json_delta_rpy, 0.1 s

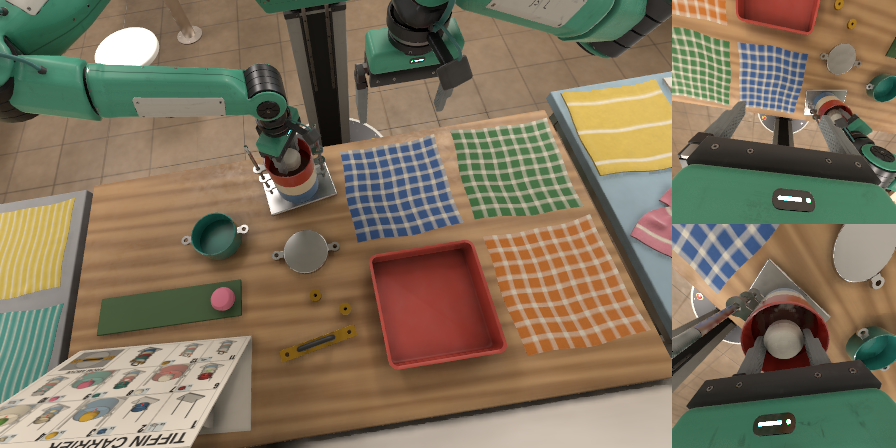R 388 -123 142, -1 -1 -100, 87 -49 0, 54. L 492 95 379, 0 0 -100, 0 -100 0, 110. Base. Camera 816 -29 763, -36 -1 -93, 14 99 -6

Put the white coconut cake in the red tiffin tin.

{"right": {"position": {"x": 0.1, "y": 0.0, "z": -2.5}, "grip": 0.48}}
